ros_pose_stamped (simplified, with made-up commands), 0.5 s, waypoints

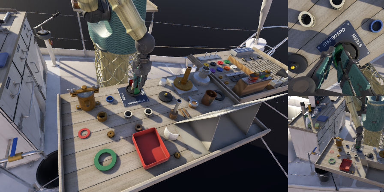R 620 -148 106, -1 -1 -100, -88 -48 1, 18. Base. Camera 1131 -470 629, -57 41 -71, 48 87 12
pose: {position: {x: 0.6197, y: -0.1475, z: 0.1064}, orientation: {x: 0.860, y: -0.510, z: -0.005, w: 0.006}}
gripper: {position: 0.0175}
base: {forward: 0.0000, left: 0.0000, turn_left: 0.000}

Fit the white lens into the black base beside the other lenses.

pose: {position: {x: 0.7293, y: -0.1416, z: 0.1362}, orientation: {x: 0.968, y: -0.252, z: -0.001, w: 0.002}}
gripper: {position: 0.0435}
base: {forward: 0.0001, left: 0.0000, turn_left: 0.000}
